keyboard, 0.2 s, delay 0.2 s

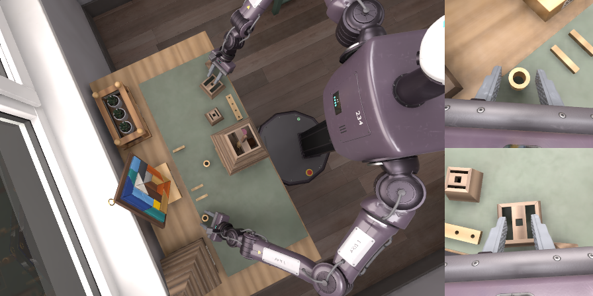R -43 1087 448, -42 82 -39, -68 0 73, 34. L -79 1140 -184, -63 74 22, 33 0 95, 48. Base. Camera 1191, 0 99 12, 100 0 0

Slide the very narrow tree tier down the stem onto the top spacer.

L> f1
